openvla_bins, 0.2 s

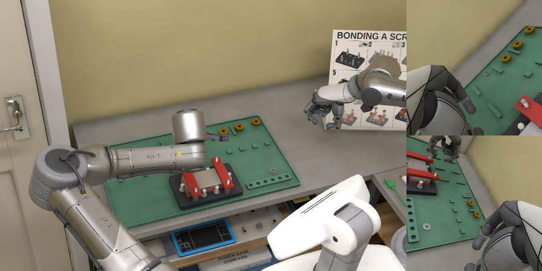R 323 -29 1570, -5 72 69, -90 -34 28, 11, tips 16 31 122, 18 70 124, 7 47 80, -11 43 71. L -35 48 1559, -5 71 70, 9 70 -70, 11, tips 17 -31 122, 18 -71 124, 6 -47 79, -11 -43 71. Base. Camera 2049, 5 -72 -69

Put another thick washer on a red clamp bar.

128 128 128 128 128 128 27 128 128 128 128 128 128 128 128 128 128 128 128 136 103 154 127 146 147 27 128 128 128 128 128 128 128 128 128 128 128 128 128 128 128
